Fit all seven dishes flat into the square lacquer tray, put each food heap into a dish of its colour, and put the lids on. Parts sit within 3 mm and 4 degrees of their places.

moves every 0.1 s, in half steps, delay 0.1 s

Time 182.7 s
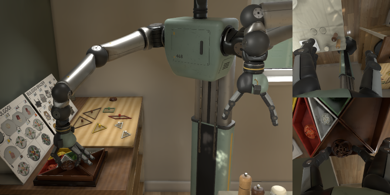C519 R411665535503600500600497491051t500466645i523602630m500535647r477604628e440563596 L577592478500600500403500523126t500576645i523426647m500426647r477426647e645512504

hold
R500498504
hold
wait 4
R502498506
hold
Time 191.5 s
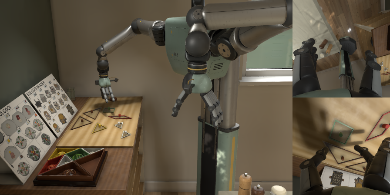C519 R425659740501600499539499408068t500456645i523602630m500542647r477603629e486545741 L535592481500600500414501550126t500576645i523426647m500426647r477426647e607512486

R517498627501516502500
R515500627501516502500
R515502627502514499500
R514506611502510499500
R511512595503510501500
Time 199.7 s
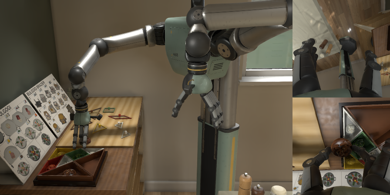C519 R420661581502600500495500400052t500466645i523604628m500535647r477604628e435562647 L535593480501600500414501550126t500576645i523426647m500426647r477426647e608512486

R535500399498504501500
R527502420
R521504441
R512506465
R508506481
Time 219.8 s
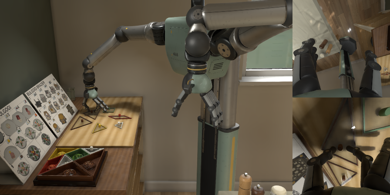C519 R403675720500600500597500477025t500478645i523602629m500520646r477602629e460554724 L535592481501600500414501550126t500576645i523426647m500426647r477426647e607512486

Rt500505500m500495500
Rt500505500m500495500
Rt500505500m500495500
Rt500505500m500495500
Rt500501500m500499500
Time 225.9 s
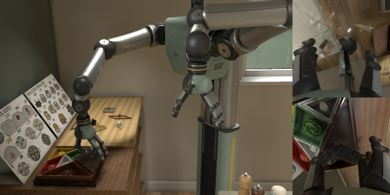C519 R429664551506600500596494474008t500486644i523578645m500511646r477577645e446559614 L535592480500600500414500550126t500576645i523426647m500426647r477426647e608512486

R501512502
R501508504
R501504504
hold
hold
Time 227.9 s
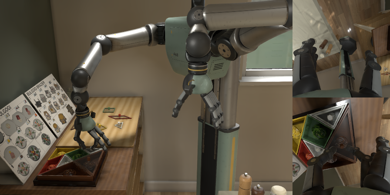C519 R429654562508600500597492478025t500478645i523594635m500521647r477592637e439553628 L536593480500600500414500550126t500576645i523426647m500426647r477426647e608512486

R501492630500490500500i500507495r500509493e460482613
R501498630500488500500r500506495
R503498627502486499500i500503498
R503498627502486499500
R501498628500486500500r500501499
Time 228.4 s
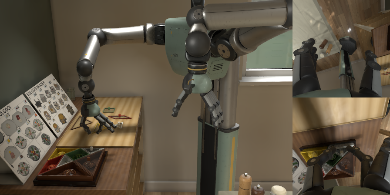C519 R429653593507600501599494488025t500478645i523602630m500521647r477602630e432550655 L535592481500600500414500550126t500576645i523426647m500426647r477426647e608513486

R500498626500486500500
R501500630500484500500e517490612
R501500628500484500500e524490610
R500498626501484502500e535494609
R503498627501482502500e545500609
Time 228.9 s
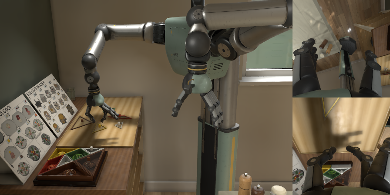C519 R429653632505600501600495505025t500478645i523602629m500521647r477602629e439547694 L535592481500600500414500550126t500576645i523426647m500426647r477426647e608512486

R502498625500482500500e553502607
R500498624501484502500e561504600
R500498626501484502500
R501498623501482502500
R502500625501482502500
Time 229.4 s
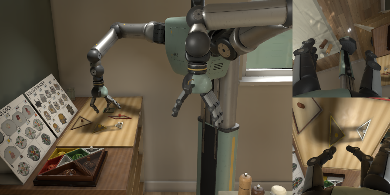C519 R429653663503600501598497519025t500478645i523602629m500521647r477602629e454548718 L535592481500600500414500550126t500576645i523426647m500426647r477426647e608512486

R500498624501484502500
R500498624501486502500
R501500621500486500500
R500500624500486500500
R500500626501486502500
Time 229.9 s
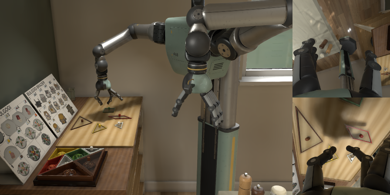C519 R429653698502600501594498534025t500478645i523602629m500521647r477602629e478552737 L535592481500600500414500550126t500576645i523426647m500426647r477426647e607512486

R500502624501488502500
R500510620501488502500
R500524601501490502500
R501538577501494502500
R502544547501496502500e493506498
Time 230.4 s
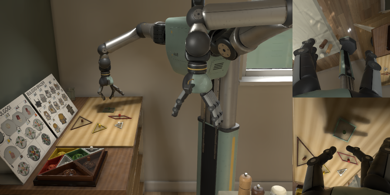C519 R429657729501600500590499544025t500478645i523602629m500521647r477602629e491551743 L535592481500600500414500550126t500576645i523426647m500426647r477426647e607512486

R501540523501496502500e492510496
R502528508
R503518503
R504508499
R502502499
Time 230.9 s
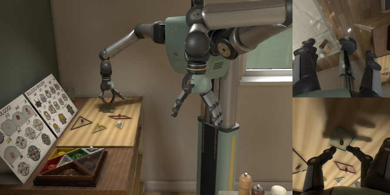C519 R429666734500600500589500545025t500478645i523602629m500521647r477602629e489552742 L535592481501600500414501550126t500576645i523426647m500426647r477426647e607512486

R502500499
R502500499
hold
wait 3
R504498499
R505498496
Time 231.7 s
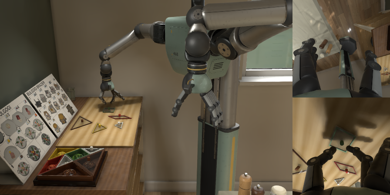C519 R429666734500600500589500545025t500478645i523602629m500521647r477602629e489552742 L535592481501600500414501550126t500576645i523426647m500426647r477426647e607512486

hold
hold
R504512501
R506528500499502498500
R506532500
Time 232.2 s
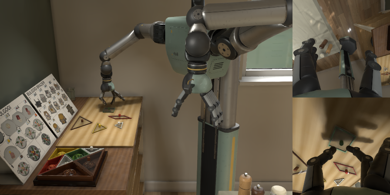C519 R429669734500600500589499545025t500478645i523602629m500521647r477602629e487553741 L535592481501600500414501550126t500576645i523426647m500426647r477426647e607512486

R504528501e476494491
R504518501e479490492
R502510499
R502504499
hold
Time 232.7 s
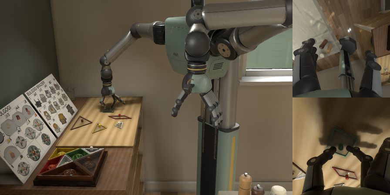C519 R429674734501600500589499545025t500478645i523602629m500521647r477602629e483551740 L535592481501600500414501550126t500576645i523426647m500426647r477426647e607512486

hold
hold
Rt500503500m500496500
Rt500504500m500495500
Rt500504500m500495500
Rt500504500m500495500
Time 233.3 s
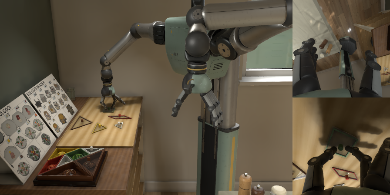C519 R430675734501600500589499545019t500480645i523602629m500517647r477602629e483551740 L535592481501600500414501550126t500576645i523426647m500426647r477426647e607512486

Rt500504500m500495500
Rt500504500m500495500
Rt500504500m500495500
Rt500501500m500497499
Rt500504498i500499501m500492496r500498502
Rt500507497i500495504m500487494r500496504
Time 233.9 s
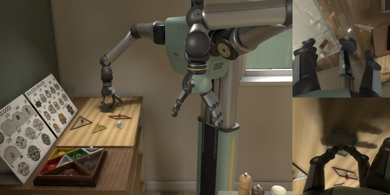C519 R430674734501600500589499545011t500484645i523602629m500512647r477602629e483551740 L535592481501600500414501550126t500576645i523426647m500426647r477426647e607512486

R502486499t500509496i500492506m500486493r500494505
R502466499t500510496m500486494r500494505
R504442499i500494505r500494505
R504418499i500493504r500493505
R500414475498498501500i500493504m500485493r500493505
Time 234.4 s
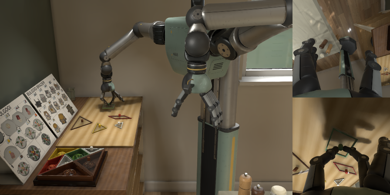C519 R430665734500600500589499545008t500485644i523594636m500511646r477595636e487550741 L535592481501600500414501550126t500576645i523426647m500426647r477426647e607512486

R497432430498492501500t500511496i500493504m500483493r500493504
R492454396500488500500i500493504m500482492r500493504e477504493
R488478378499488498500i500493504r500493504e457510482
R489492371500486500500t500511495i500493504r500493504
R492496375500484500500
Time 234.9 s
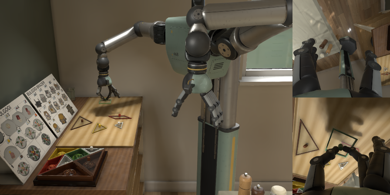C519 R427652706500600500584500554008t500485644i523581644m500510646r477583643e483549740 L535592481501600500414501550126t500576645i523426647m500426647r477426647e607512486

R494496376499484498500
R494496374500482500500
R491496373498482501500
R492498375497482499500
R491498373498480501500
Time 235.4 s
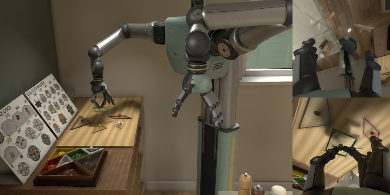C519 R424652671501600500574499567007t500486644i523579645m500511646r477580644e461550725 L535592481501600500414501550126t500576645i523426647m500426647r477426647e607512486

R492498375500478500500
R492496377500478500500e424500405
R491496373498480501500e429498397
R490496375498480501500e438502392
R490498377500480500500e447504387
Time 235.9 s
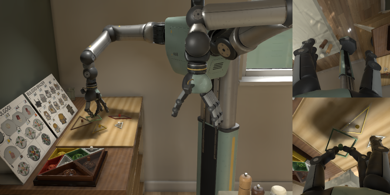C519 R420652636501600500559499581007t500486644i523579645m500511646r477580645e441551699 L535592481501600500414501550126t500576645i523426647m500426647r477426647e607512486

R489496373500480500500e452502377
R491496373500480500500
R490496375499482503500
R489496373499484503500
R490498377501484502500
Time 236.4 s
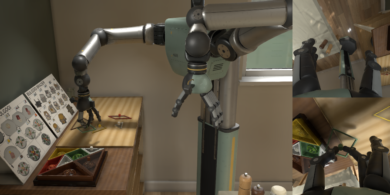C519 R417651600501600500544499590007t500486644i523579645m500511646r477580645e432552665 L535592480501600500414501550126t500576645i523426647m500426647r477426647e608513486

R491498379500486500500e506494366
R490504383498488501500e515486367
R489512399499490503500
R492522427499492503500
R497530457
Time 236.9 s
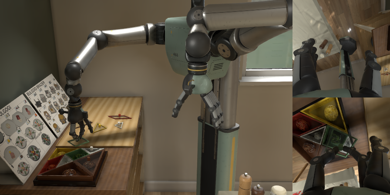C519 R414655570502600500534499594008t500486644i523579645m500511646r477580645e437552633 L536593480500600500414500550126t500576645i523426647m500426647r477426647e608512486

R497530484
R499522498
R501512504
R501508504
hold
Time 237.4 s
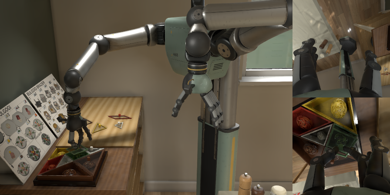C519 R414660568501600500534499594008t500486644i523579645m500511646r477580645e438556630 L535592481500600500414500551126t500576645i523426647m500426647r477426647e608512486

R501500502
hold
hold
hold
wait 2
R500498506
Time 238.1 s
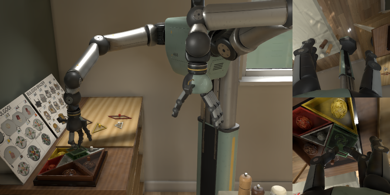C519 R414661568501600500534500594008t500486644i523579645m500511646r477580645e438556629 L535592480500600500414500550126t500576645i523426647m500426647r477426647e608512486

hold
hold
hold
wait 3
R501508504504500499500
R499518503508502498500
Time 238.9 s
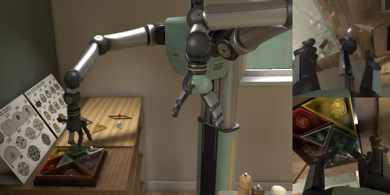C519 R414661568501600500534499594008t500486644i523579645m500511646r477580645e439557629 L535592480500600500414500550126t500576645i523426647m500426647r477426647e608512486

R499520503506502500500
R501518502
R501514504502500499500
R502510506
hold
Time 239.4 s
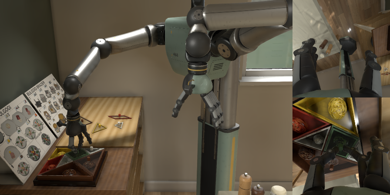C519 R414666568503600505535495594008t500486644i523579645m500511646r477580645e441560624 L535593480500600500414500550126t500576645i523426647m500426647r477426647e608512486

R501502504
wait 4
Rt500508497m500486494r500499500
R501498504t500503499m500495498r500499500
R501496504t500499500m500501500r500501500
Rr500501500
R501494502t500499500
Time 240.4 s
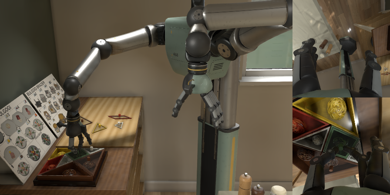C519 R414667568503600505535495594010t500485644i523579645m500512647r477580645e441560624 L535593480500600500414500550126t500576645i523426647m500426647r477426647e608512486

R501490502t500499500m500500499
R503478503t500497500m500502500
R504466505t500494500i500508496m500507500r500507496
R501460504t500495500i500514492m500506500r500512493
R501462504t500498500i500514492r500513492
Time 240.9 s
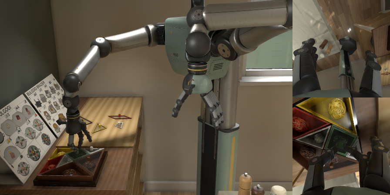C519 R414662568503600505534495594016t500481644i523580644m500515647r477582644e440557625 L535593480500600500414500550126t500576645i523426647m500426647r477426647e608512486

R501474504i500512492r500512492
Ri500509493r500510493
Rr500508494
Ri500504497
Ri500507494r500503497 B500500501
